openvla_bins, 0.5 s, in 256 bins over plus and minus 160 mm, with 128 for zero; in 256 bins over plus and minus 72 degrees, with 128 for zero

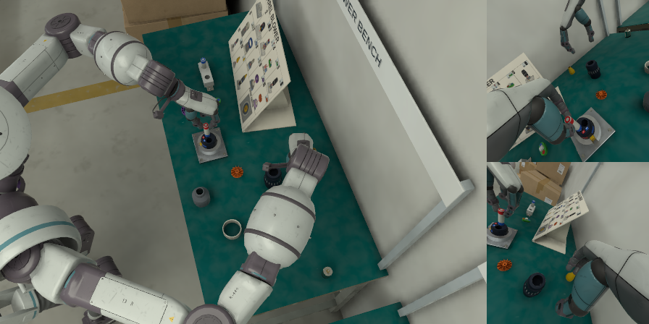R 155 5 1324, 2 46 89, 14 -88 45, 73, tips 21 11 153, 30 104 155, 5 105 155. L -122 -122 1436, 3 46 89, -100 6 1, 4, tips 21 -41 152, 24 -74 154, 9 -56 78. Base. Camera 1340, -2 -46 -89

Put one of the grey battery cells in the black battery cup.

128 128 128 128 128 128 157 128 128 128 128 128 128 128 128 128 129 139 149 128 128 128 0 128 128 128 128 128 128 128 128 128 128 128 128
